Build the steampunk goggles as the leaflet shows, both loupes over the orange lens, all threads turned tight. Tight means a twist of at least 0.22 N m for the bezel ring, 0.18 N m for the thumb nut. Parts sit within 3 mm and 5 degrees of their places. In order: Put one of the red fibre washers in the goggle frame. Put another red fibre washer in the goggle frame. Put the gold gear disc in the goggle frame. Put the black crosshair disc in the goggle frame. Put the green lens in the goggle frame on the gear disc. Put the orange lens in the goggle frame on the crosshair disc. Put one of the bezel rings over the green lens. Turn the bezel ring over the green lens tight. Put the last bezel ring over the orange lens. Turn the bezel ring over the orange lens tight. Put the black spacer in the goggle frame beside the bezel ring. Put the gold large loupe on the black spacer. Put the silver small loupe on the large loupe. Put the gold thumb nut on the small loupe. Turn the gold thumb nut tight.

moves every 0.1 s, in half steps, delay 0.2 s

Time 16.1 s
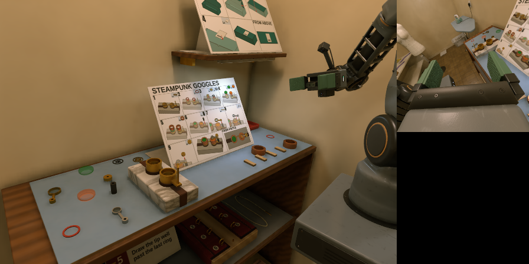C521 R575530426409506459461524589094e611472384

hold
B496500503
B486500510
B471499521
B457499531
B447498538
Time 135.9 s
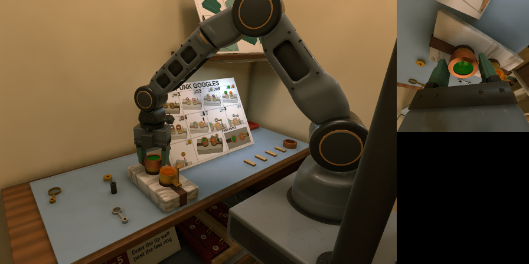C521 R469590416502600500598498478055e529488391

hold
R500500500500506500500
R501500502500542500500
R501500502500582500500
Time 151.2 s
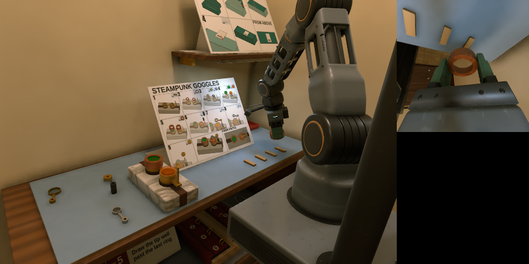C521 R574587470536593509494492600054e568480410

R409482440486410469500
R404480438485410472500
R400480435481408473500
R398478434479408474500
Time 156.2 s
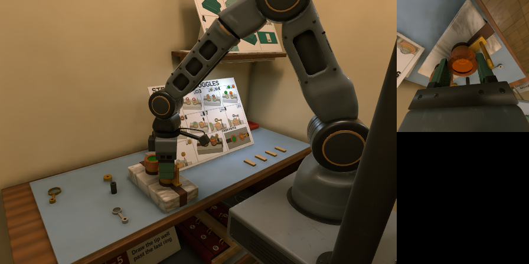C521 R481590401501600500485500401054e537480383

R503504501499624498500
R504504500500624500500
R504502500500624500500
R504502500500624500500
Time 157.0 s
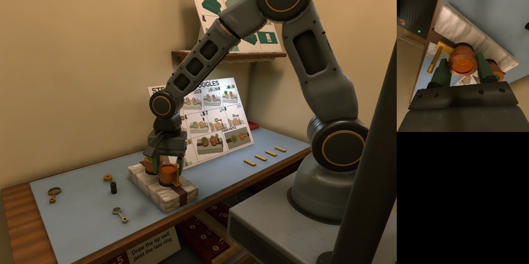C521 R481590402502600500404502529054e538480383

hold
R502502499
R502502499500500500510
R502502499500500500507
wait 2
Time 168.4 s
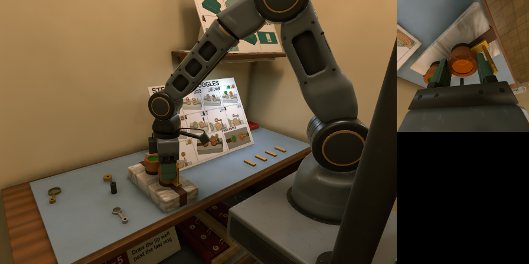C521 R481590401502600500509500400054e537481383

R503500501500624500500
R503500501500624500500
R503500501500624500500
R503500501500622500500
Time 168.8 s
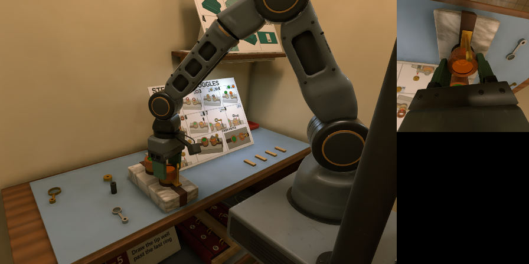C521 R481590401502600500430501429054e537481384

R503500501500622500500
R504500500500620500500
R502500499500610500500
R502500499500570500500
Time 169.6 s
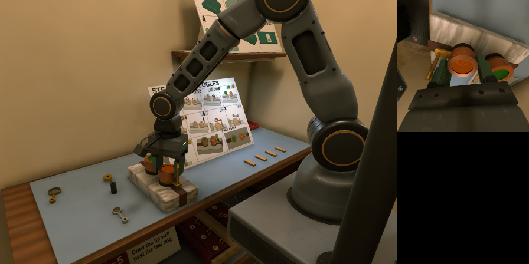C521 R481590401501600499408502539054e537481384

R500500500500500500507
hold
hold
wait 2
R500500500500492500500
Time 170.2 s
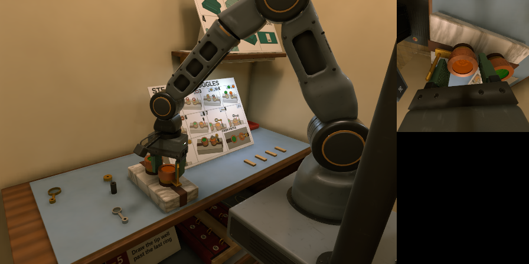C521 R481591401501600499408502539061e537481384

R500500500500450500500
R498500501500406500500
R498500501500382500500
R497500499500378500500
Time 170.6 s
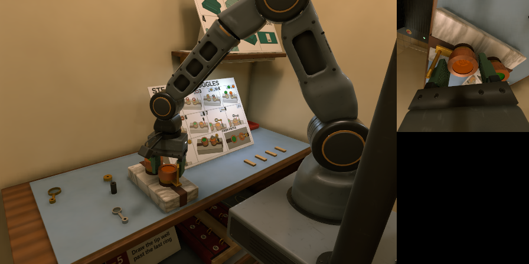C521 R481591402501600499400501495061e537481384

R499498498500378500500
R499498498500376500500
R499500498500376500500
R499500498500378500500
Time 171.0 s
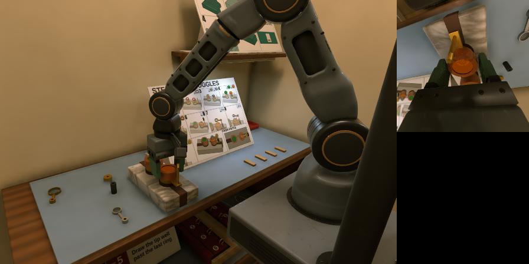C521 R481590401501600500432501426061e537481384

R499500498500382500500
R499500498500392500500
R499500498500432500500
hold
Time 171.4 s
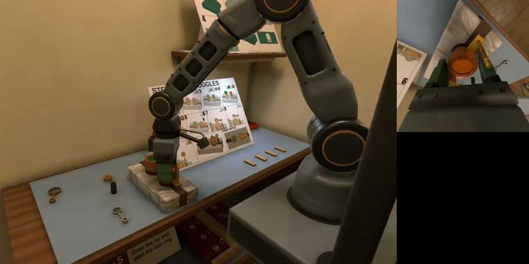C521 R481590401501600500517499401061e537481383

hold
hold
R500500500500500500481
hold
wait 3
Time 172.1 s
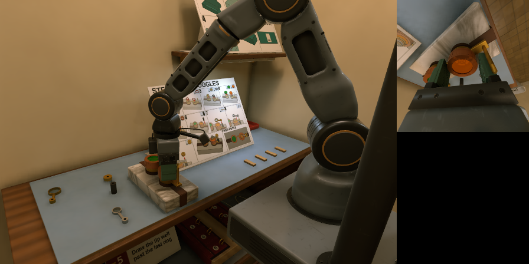C521 R481590401501600500521499402061e537481383

hold
hold
R502500499
R502500499500526500500
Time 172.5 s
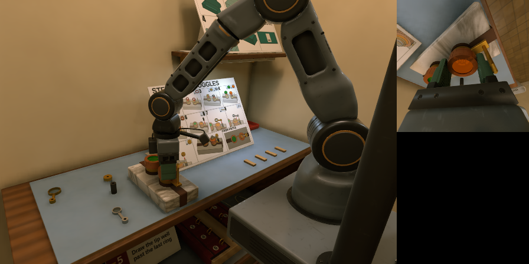C521 R481590401501600500521499402054e537481383

R501500502500574500500
R501500502500610500500
R503500501500622500500
R503500501500624500500
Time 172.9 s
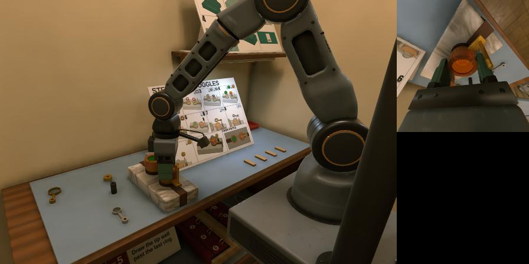C521 R481590401501600500477500403054e537481384

R503500501500622500500
R503500501500622500500
R503500501500624500500
R504500500500622500500
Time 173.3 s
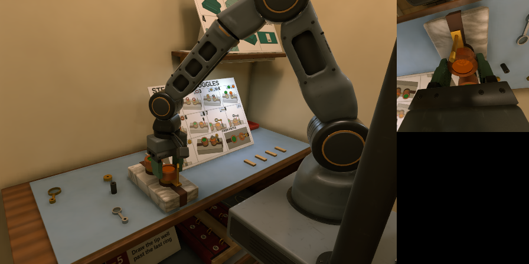C521 R481590402501600500410501456054e537481384

R504500498500618500500
R502500499500590500500
R502500499500546500500
hold
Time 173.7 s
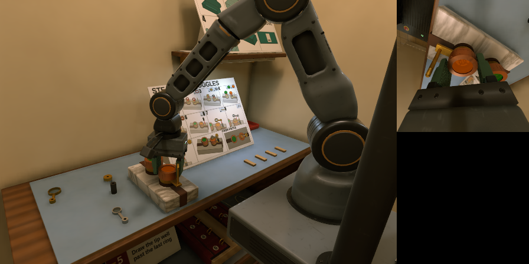C521 R481591402502600500406502534054e537481384

hold
hold
R500500500500500500510
R500500500500500500507
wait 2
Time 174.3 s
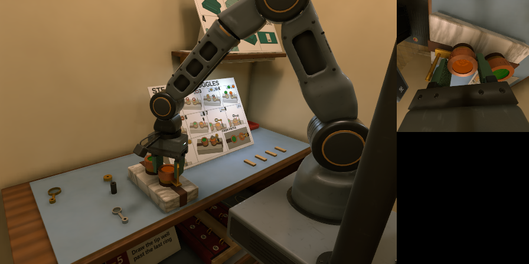C521 R482591402502600500408502540054e537481384

hold
hold
R500500500500472500500
R500500500500426500500
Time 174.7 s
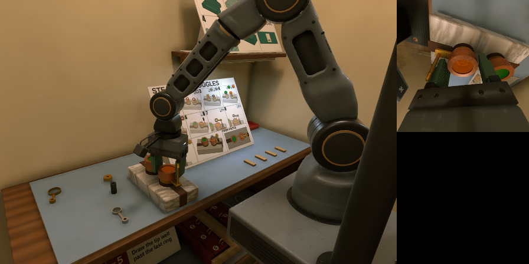C521 R482591401502600500408502540061e537481384

R498500501500392500500
R497500499500378500500
R497500499500376500500
R499500498500376500500
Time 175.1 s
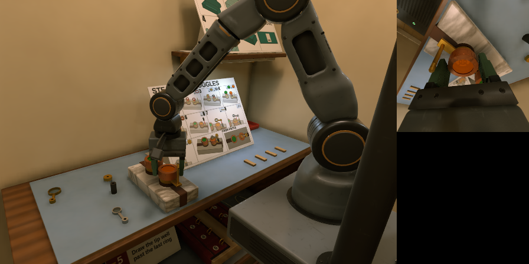C521 R481591401501600500404501474061e537481384

R499500498500376500500
R499500498500376500500
R499500498500378500500
R499500498500382500500
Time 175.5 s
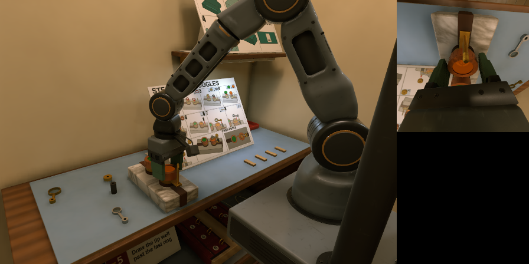C521 R481591401501600500460500408061e537481384

R499500498500410500500
R500498500500454500500
hold
hold
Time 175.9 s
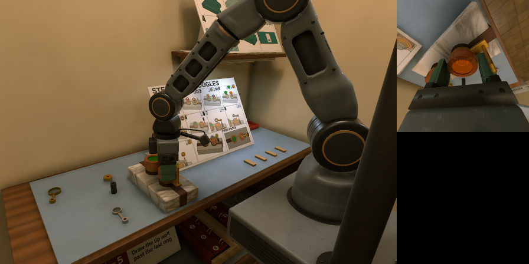C521 R481591401501600499522499402061e537481384

R502500499
R502500499500500500481
hold
hold
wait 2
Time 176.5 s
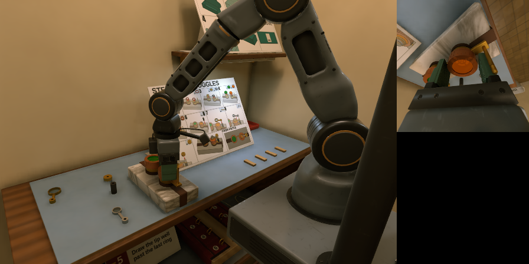C521 R481591401501600500522499402056e537481383

hold
R500500500500520500500
R500500500500554500500
R501500502500586500500
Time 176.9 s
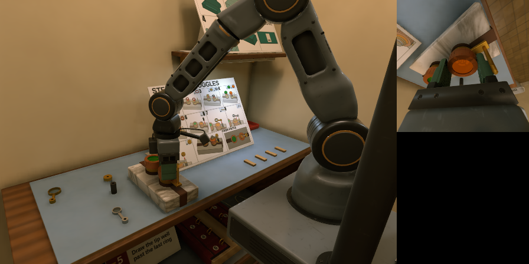C521 R481591401501600500521499402054e537481383

R501500502500608500500
R501500502500618500500
R503500501500622500500
R503500501500622500500
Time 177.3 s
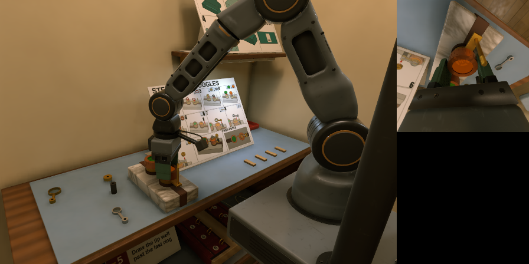C521 R481591401501600500458500409054e537481384

R503500501500624500500
R503500501500612500500
R503500501500592500500
R503500501500562500500
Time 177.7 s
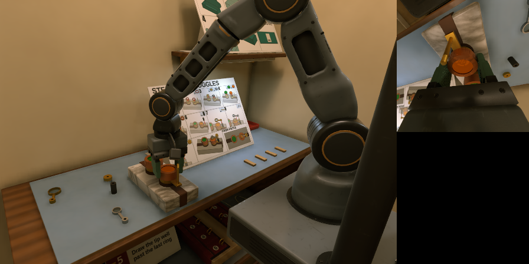C521 R481591401502600500403501475054e537481384

R503500501500530500500
hold
hold
R503500501500506500510
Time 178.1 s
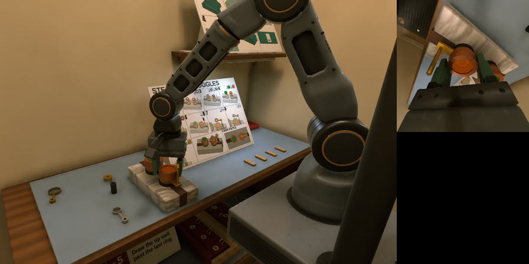C521 R481591401502600500400502510054e537481384

R502500499500504500507
R503500501500504500500
hold
R500500500
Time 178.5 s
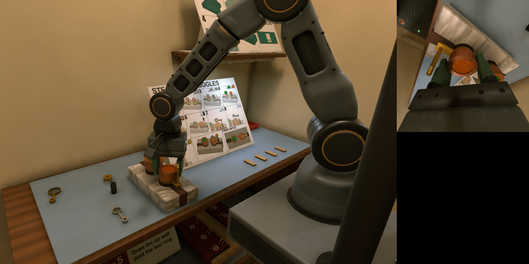C521 R481591401502600500401502511057e537481384

hold
R498496501
R500474500
R498452501498504501500
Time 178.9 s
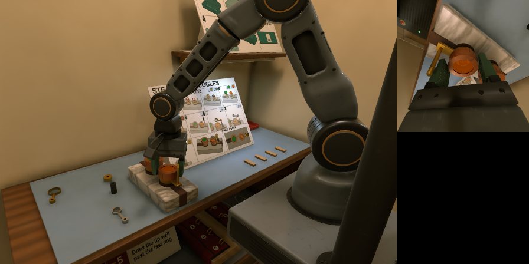C521 R481590402502600500401502512061e537481384

R484446507489526509500
R465456516477550517500
R452470520467564524500
R446480516464566527500
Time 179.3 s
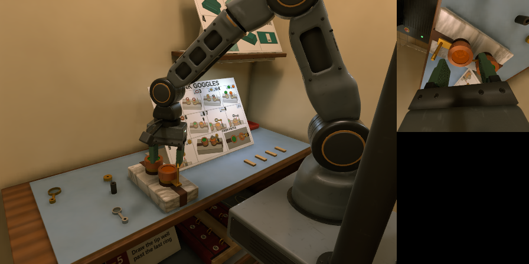C521 R477580403492599490407496535061e542478384

R443486506462566528500
R442488498460566529500
R441494487460568529500
R439502482465570529500
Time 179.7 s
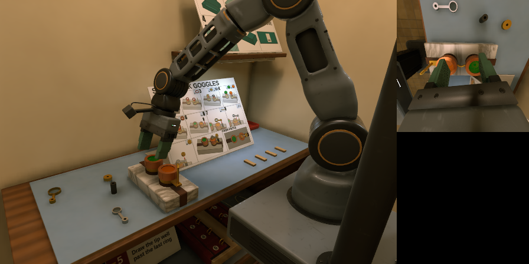C521 R466577404467591476431494572061e542479388

R438514484473574523500
R439522491482580515500
R446530498490582507500
R453532504496582502500
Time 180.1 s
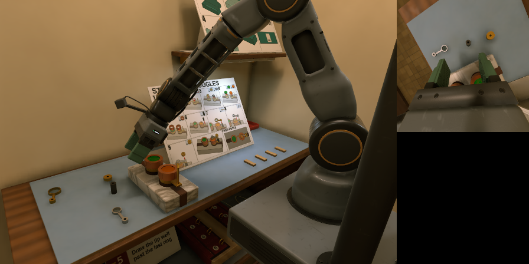C521 R453579402441579484478503598061e538481387

R459530506502580499500
R465526505505576498500
R473522499508572499500
R480518496510566502500
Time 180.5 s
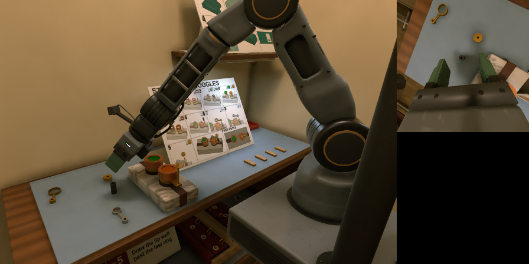C521 R444586403442580519535503594061e530485382

R486518493510552507500
R490522493508536507500
R496524495504518505500
R499522498
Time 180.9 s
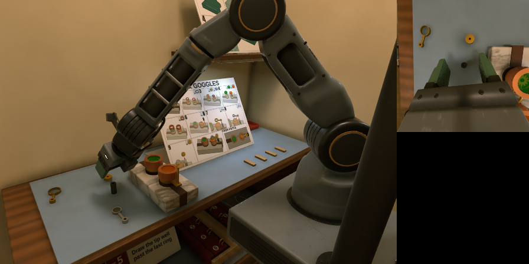C521 R441590403452576544568500573061e522490376

R500514500
R500510500
R500504500
hold
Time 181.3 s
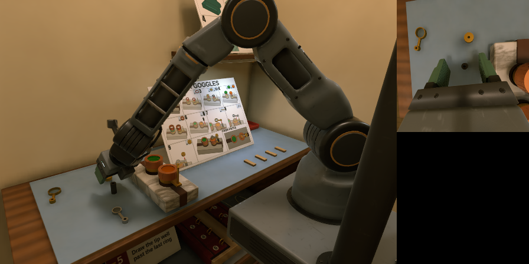C521 R440593403453575546570500572061e520493376

hold
hold
R495512504500502500465
R493524508
R494528507
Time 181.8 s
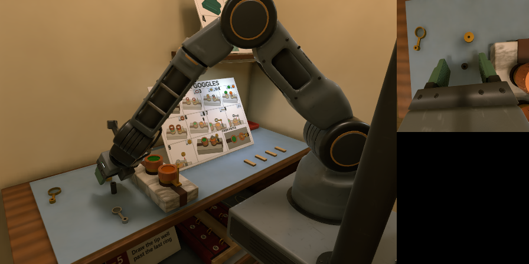C521 R440594403453575546570500571061e519493376

R499520503
R500510500
hold
R500500500
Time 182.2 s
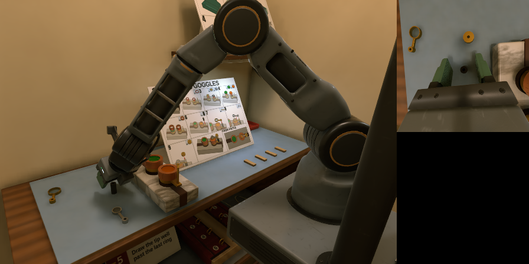C521 R440598404453575546570500571040e516496376

hold
hold
hold
R500500500500500500483
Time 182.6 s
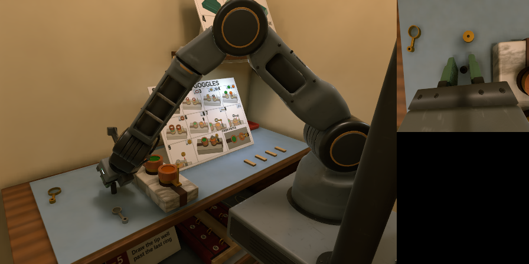C521 R440599404453575546570500571026e516496376

hold
hold
hold
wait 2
R500492500
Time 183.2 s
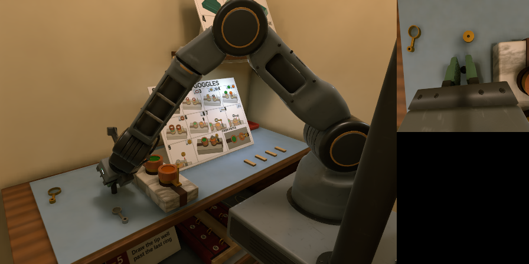C521 R439599404453575546570500571014e516496376

R500480500500500500504
R512462497502502499500
R530444493503506501500
R554432489503512501500
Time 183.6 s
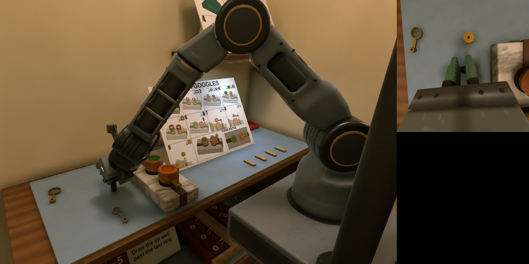C521 R440595404454575547571499571014e519494376

R578430484503518501500
R593428482502522499500
R594422479500522500500
R588422482497522499500
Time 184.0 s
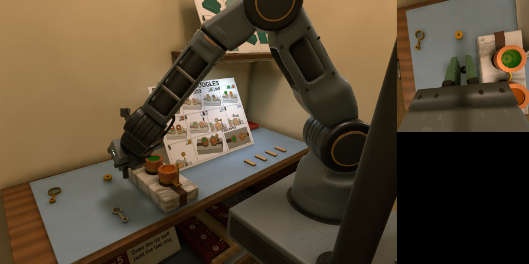C521 R455580400458574553578499563014e533482373

R582428482497520499500
R570446484498516496500
R556468488498512496500
R537492494499510498500
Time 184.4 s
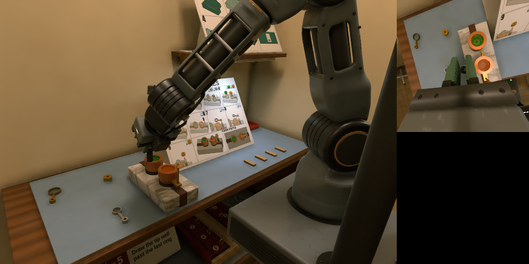C521 R473565396466575557586500551014e553474371

R517510499
R502516499
R497514499
R500506500
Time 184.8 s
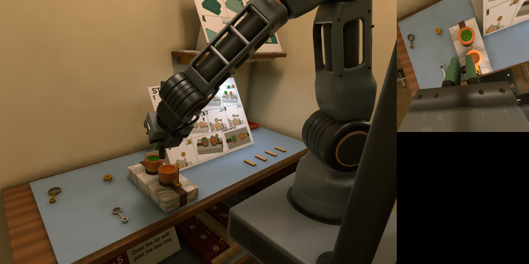C521 R476566395469575558588499548014e555473371

hold
hold
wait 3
R520502500
R539502500
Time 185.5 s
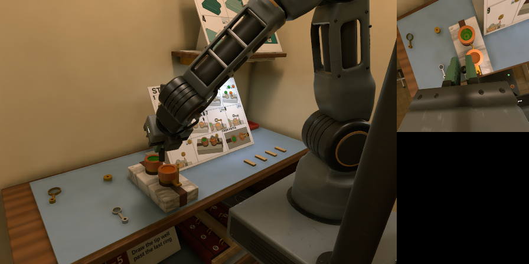C521 R476567395469575558588499548014e554473371

R547502501
R540502501
R527504501
R517506499
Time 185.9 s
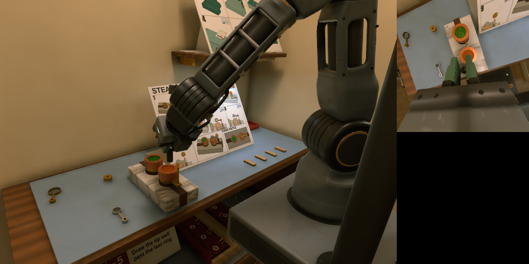C521 R484568395468575558588500548014e561472371

R509510500
R503512501
R500508500
hold
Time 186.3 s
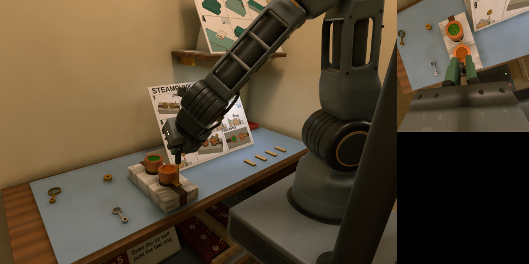C521 R487569395469575558588499548014e561472371

hold
hold
R500506500
R500514500
R498518501
